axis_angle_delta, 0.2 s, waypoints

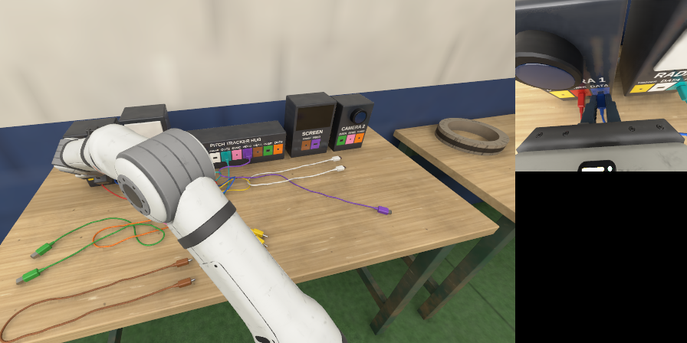R 684 446 61, 69 3 -72, 5 -100 0, 15. Base. Head -12 38. Camera 8 132 530, 77 -16 -61, -20 -98 0

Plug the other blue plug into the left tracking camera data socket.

position: 0.8 0.0 -0.1; rotation: 0.02 -1.00 0.02 0.3; gripper: 0.0
base: 0.0 0.0 0.0
head: 0.1 0.0
